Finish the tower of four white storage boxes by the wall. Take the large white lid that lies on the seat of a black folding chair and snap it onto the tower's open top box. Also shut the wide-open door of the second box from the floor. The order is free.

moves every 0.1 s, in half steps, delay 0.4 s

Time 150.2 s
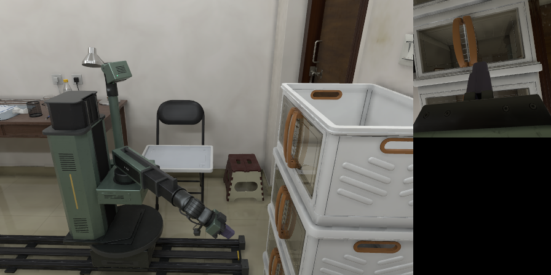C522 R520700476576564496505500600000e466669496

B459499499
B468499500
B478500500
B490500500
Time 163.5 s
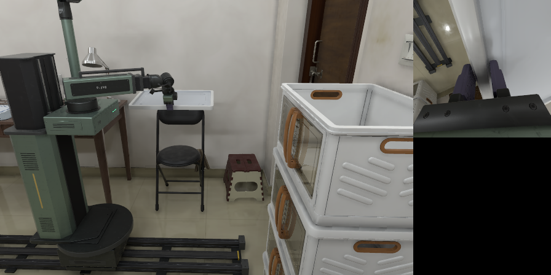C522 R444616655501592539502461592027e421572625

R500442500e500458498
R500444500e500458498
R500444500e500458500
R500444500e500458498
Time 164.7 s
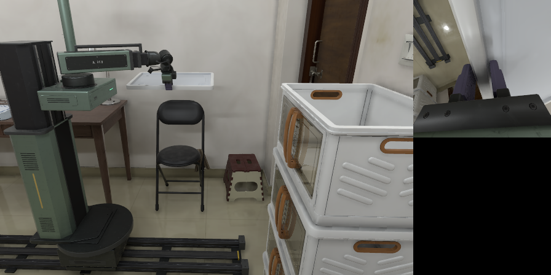C522 R444586655501592540502460592027e420542624

R500442500e502458498
R500444500e500458500
R500444500e500458500
R500444502e500458500
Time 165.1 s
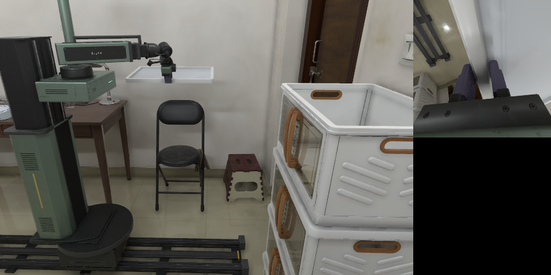C522 R443574655501592540502460592027e420530624

R500444500e500458500
R500444500e500458498
R500442500e500458498
R500444500e500458498
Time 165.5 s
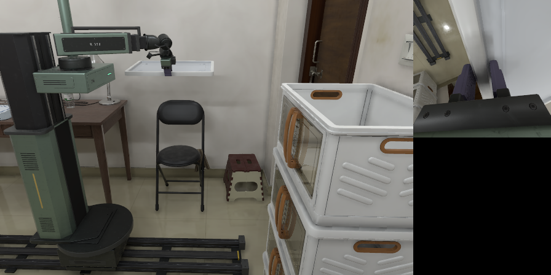C522 R443565655501592539502461592027e420520624

R500446500e500458500
R498450500e500458502
R498456500e500458502
R500466500e500468502
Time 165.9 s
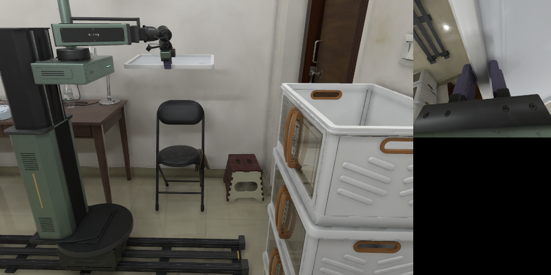C522 R444555655501592539502461592027e420510624

R500478500e502480500
R500488500e500490500
Re500496502
hold
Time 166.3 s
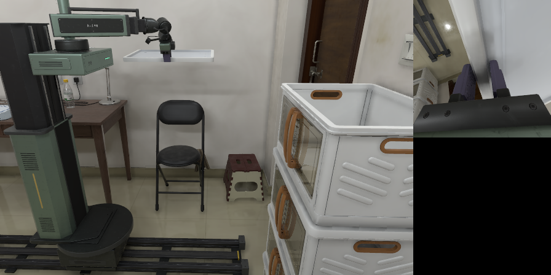C522 R443546655501593538502462592027e420501625

hold
R503496487506504501500
R506496472504508501500
R511496457504510499500
R515496444504514499500
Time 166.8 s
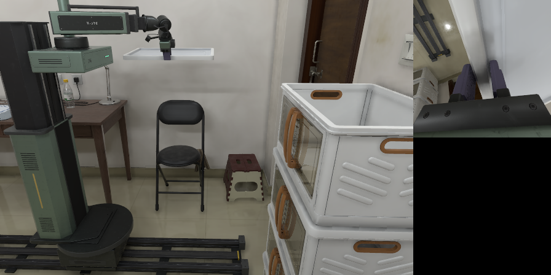C522 R443545655501592538502462592027e420500625

R516496431504518499500
R518498421502520500500
R519498416502520500500
R519498416502520500500
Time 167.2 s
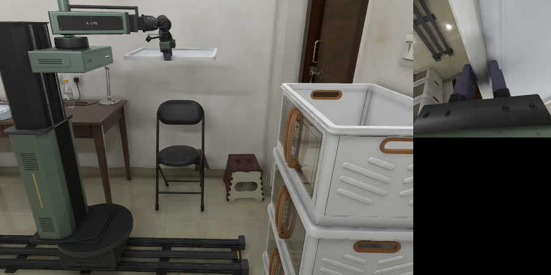C522 R446545646504592539510461592027e421500617

R519498414502520500500
R519498414502520500500
R518498412502520500500
R516498413502520500500
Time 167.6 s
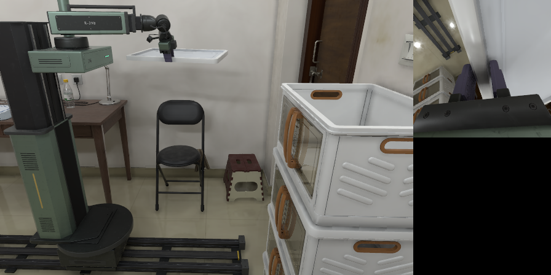C522 R450545627509592537525462589027e421500604

R517498415502520500500
R517498415502520498500
R517498415502520498500
R515498413502520500500
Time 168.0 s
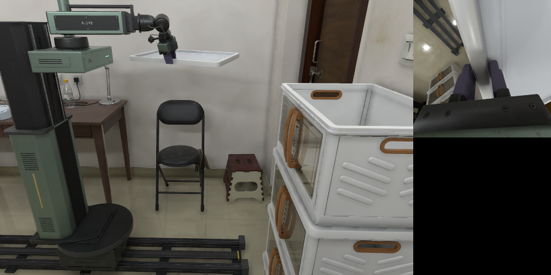C522 R454545608514593535540462584027e422500590

R515498413502520500500
R515498413502520498500
R515498413502518498500
R514498411502518498500
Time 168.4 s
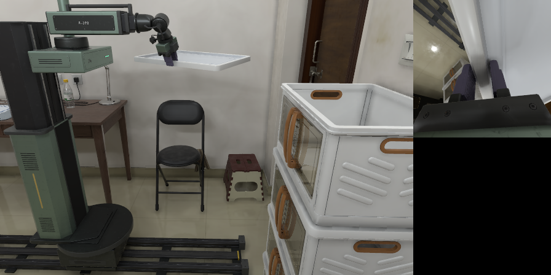C522 R458545589519593532553463576027e424500577

R512498412500520498500
R512498412500520498500
R510498412502518498500
R510498412502518498500
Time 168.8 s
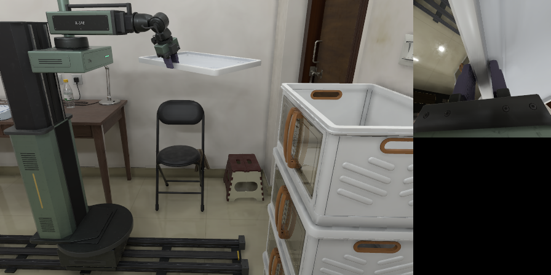C522 R461545569523593529564463567027e426500563

R511498414502520498500
R509498414502520498500
R508498412501518496500
R507498409499518496500
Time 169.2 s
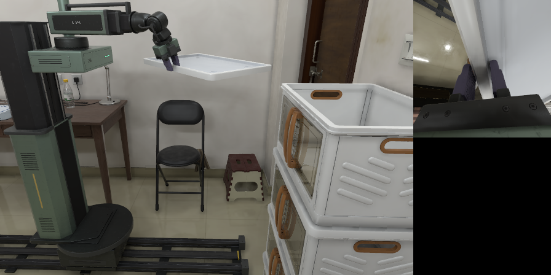C522 R463545552526593524573465558027e427500552

R508498410500518498500
R508498412502518498500
R506496413501518496500
R504496411499520496500
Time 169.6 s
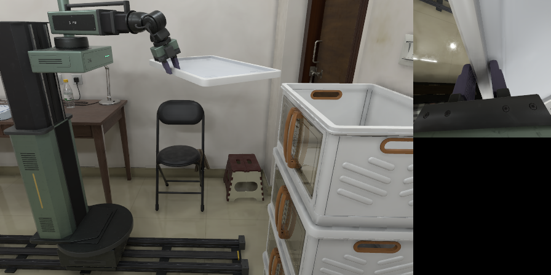C522 R465545530529594519582465545027e429500534

R504496411500520498500
R504498411501518496500
R502498412501516496500
R502498412499518496500
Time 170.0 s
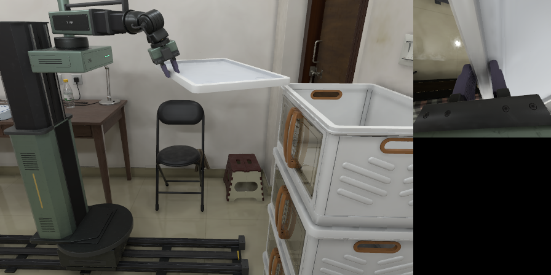C522 R466545511531594514589466532027e431500519

R502496410499520496500
R500496410499518496500
R500496410499518496500
R500498412499518496500
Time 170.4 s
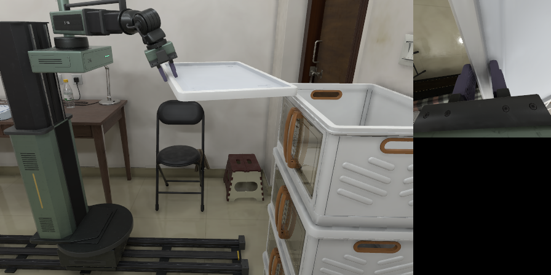C522 R467546494532594510592467520027e432500508

R499498425499516496500
R497496437499512496500
R498496453499508496500
R499498467499506496500
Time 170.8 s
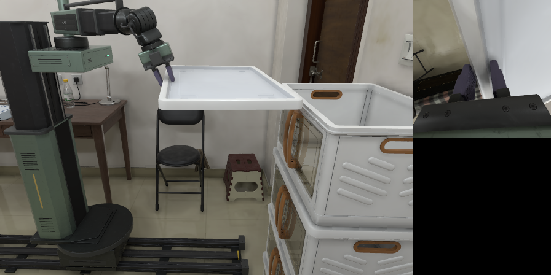C522 R467546471532595504594467504027e434499488

R501498484
hold
R500496500496500493500
hold
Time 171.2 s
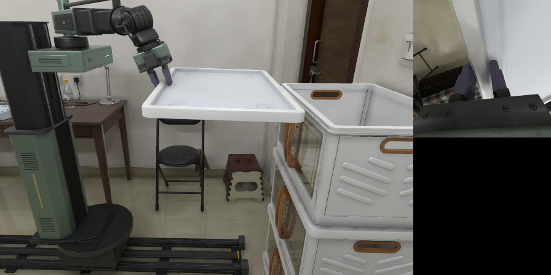C522 R466546460532595501595468496027e435499479

hold
R500498500499498494500 B501500500
R500496500498500492500 B506500500
B514500500
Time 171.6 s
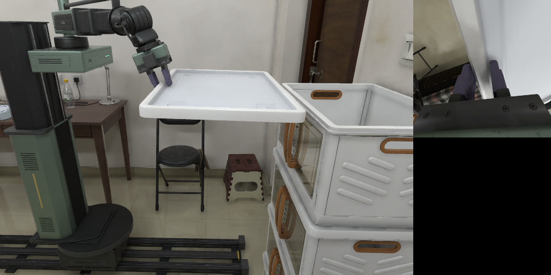C522 R466546460533595500594467496027e434499479

B524500500
B534501500
B543501499
B551500499
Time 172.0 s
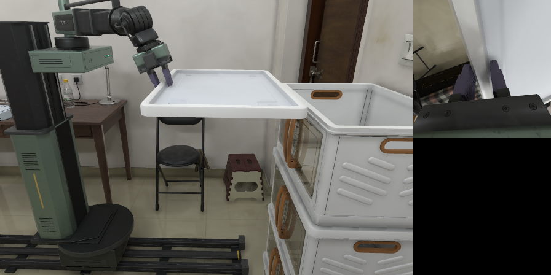C522 R469545459534594499594466496027e436500479

R502498500499500496500 B557501500
B561502500
B564501499
B566501499
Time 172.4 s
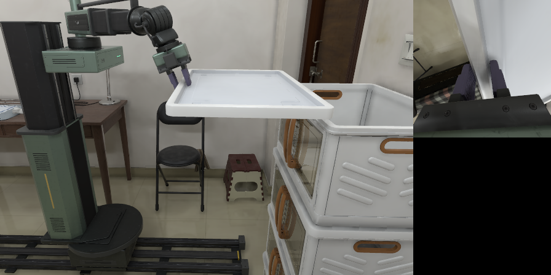C522 R487545459534594499594466496027e454500478

R502498498 B566501499
B565501500
B562501500
B557501499
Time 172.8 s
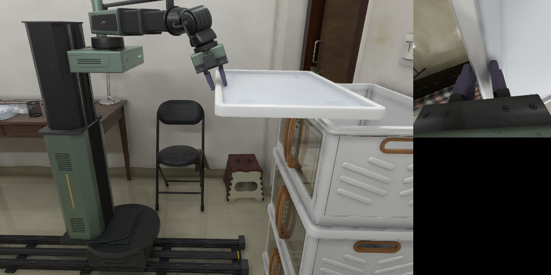C522 R515546458534594499594466496027e483500478

B552502499
B545501500
B536500500
B527500500
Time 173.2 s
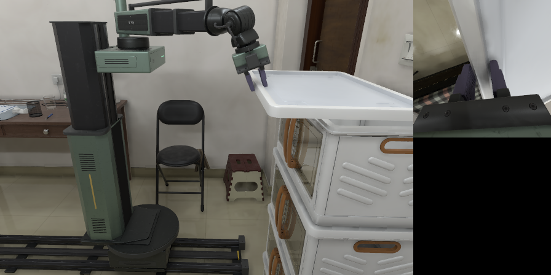C522 R543546457533594499594467496027e510500477

B518501500
B508501500
hold
hold
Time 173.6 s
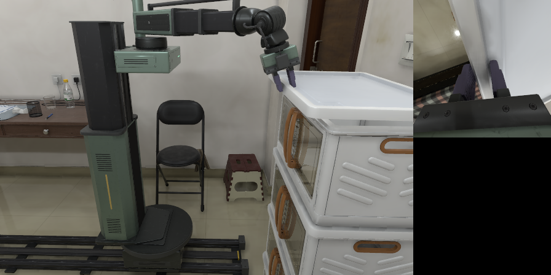C522 R560546456533594499594467496027e527500476

hold
hold
hold
hold
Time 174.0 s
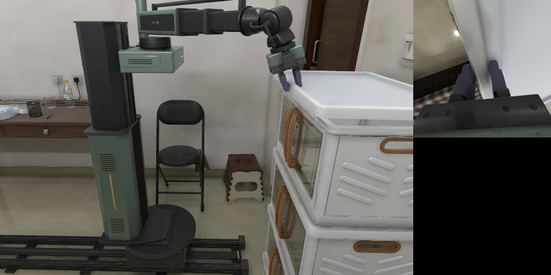C522 R561546456534594499594466496027e529500476

hold
R515496501
R529496500499500494500
R535496501498498492500
R531496500
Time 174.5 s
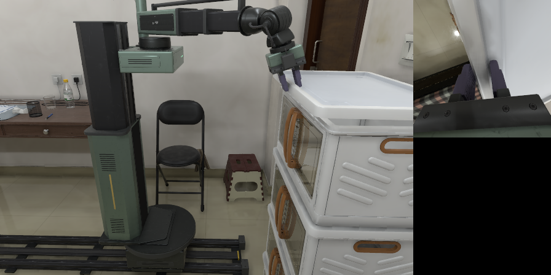C522 R561546456534594499594466496027e529500476

R518496498
hold
hold
hold
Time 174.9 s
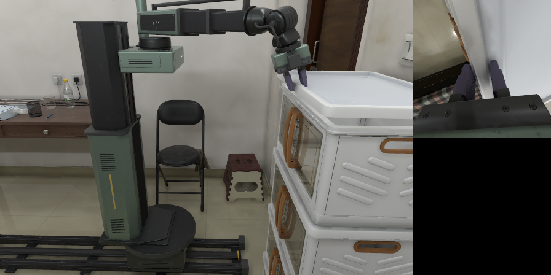C522 R567546457535594499594465497027e535500476

R500498502
R500506502e500510500
R500518500e500522500
R500526500e500530498
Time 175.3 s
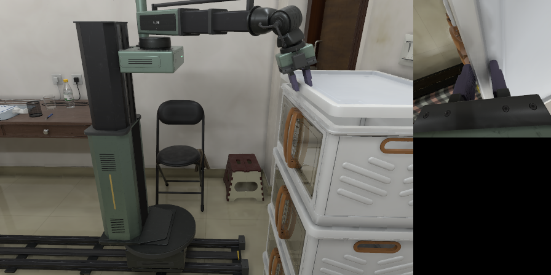C522 R569545456535594498594465497027e535500476

R500522500e498524500
hold
hold
hold
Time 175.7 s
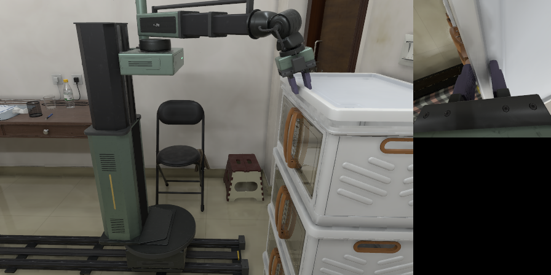C522 R569550456535594498594465497027e535504476

hold
hold
R500502500
R500510500e498512500
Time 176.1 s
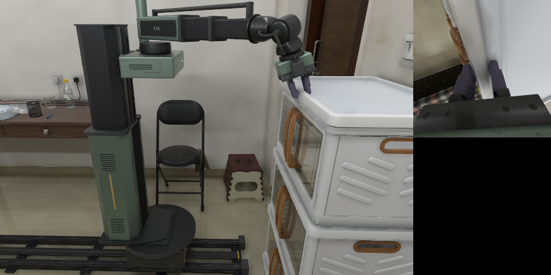C522 R569551456535594498594465497027e535505476

R500512500e500516500
R500506500e500510500
hold
hold
R500500500500500500524
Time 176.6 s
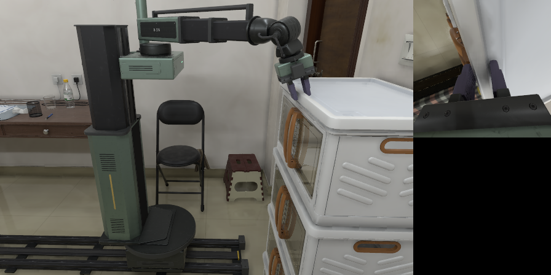C522 R569553456535594498594465497027e535507476

hold
hold
hold
hold
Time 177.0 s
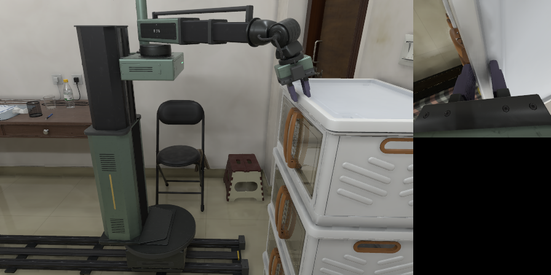C522 R569553456534594498594466496027e536508476

hold
hold
R500494498500500492500
R498488498500500482500
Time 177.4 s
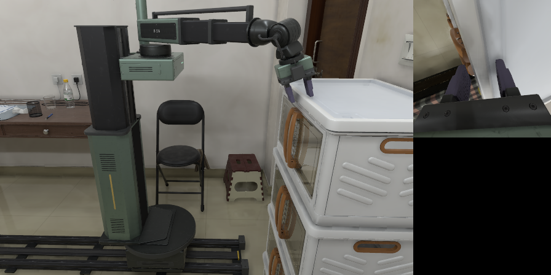C522 R569553456535594498594465496051e535508476

R496480499499500474500
R498474498499500467500
R500470500499500465500
R502466500499500465460
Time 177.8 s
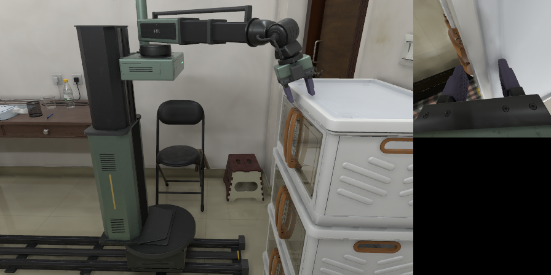C522 R569552456541591499591459496051e532508476

R514464499499500465460
R530464498498500470460
R557474498499500478460
R581486497499500488470
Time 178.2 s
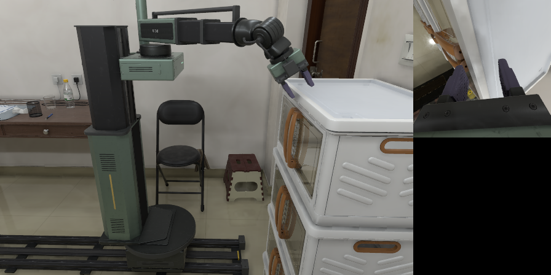C522 R569546456562578498578438497051e523508477

R595500496500500500500
R597510496500500508500
R593518497501500514500
R587526498501500522500
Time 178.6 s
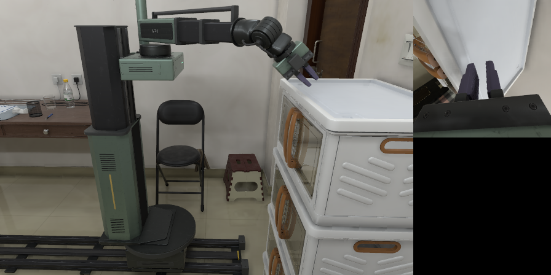C522 R580540456574567497567426497011e528508476

R573532497500500529500
R557532498500500531500
R536528498502500528500
R520522500501500526500
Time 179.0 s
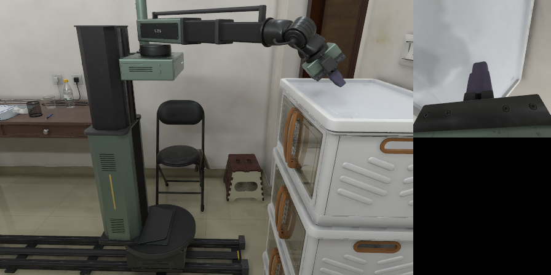C522 R601544455566575498575434497000e551508474

R508514500499500516500
hold
hold
hold
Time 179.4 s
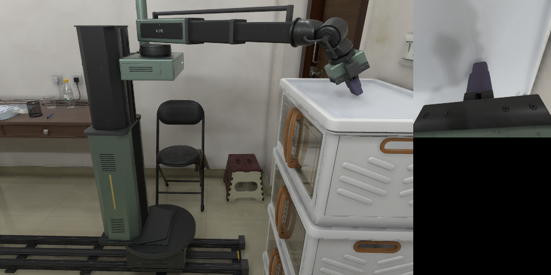C522 R610550455550586498586450497000e565508472

hold
R502502498502500502500
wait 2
R498502502500498502500
hold
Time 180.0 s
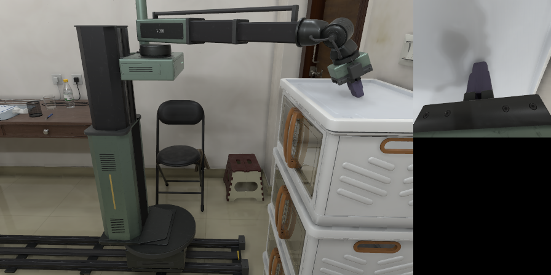C522 R610551455546589498589454497000e569508472

R500502500500500502500
hold
hold
R500502500500500502500
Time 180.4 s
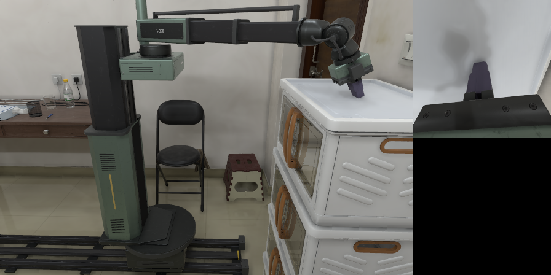C522 R610551455545590499589455497000e570508471

hold
hold
R502502500500500502500
hold
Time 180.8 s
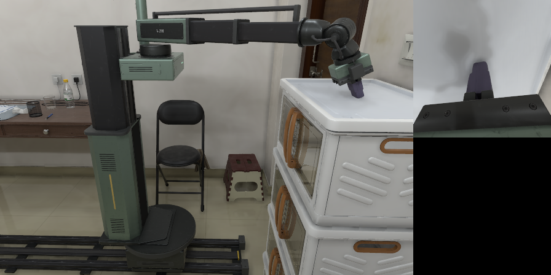C522 R610551455544590499590456497000e570508471

R500500500500500500500
hold
hold
hold
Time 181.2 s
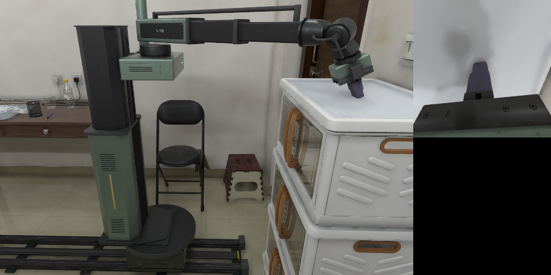C522 R610552455543590499590457497000e571508471

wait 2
R502494500500500490500
R500484498500502480500
R485474499498502472500
R467470501497500468500
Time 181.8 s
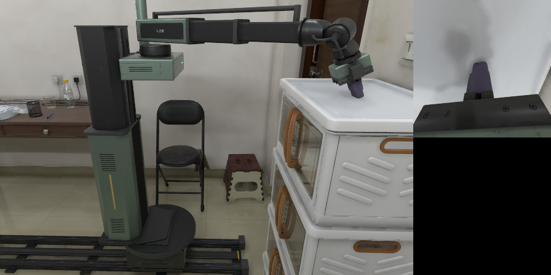C522 R610552455543590499590457497000e571508471

R443470502500500471500
R425472503501500473500
R411474504499500478500
R403480504499500484500
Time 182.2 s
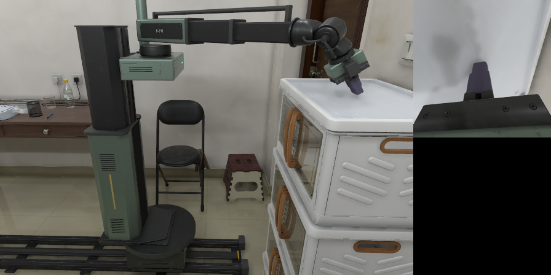C522 R608548454557582498582443497000e564508472

R396488503
R393496504500500498540
R393500504500500498540
R393502504500500500540
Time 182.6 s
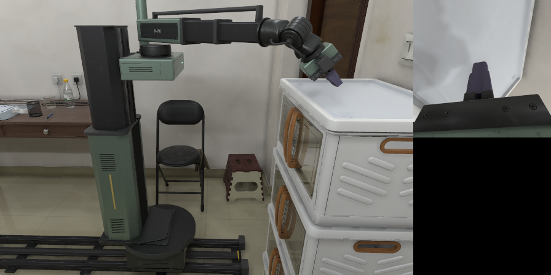C522 R588541455572569498569428497000e537508475

R396502503500500502540
R401502504500500502540
R419502503500500500540
R439502503500500500540
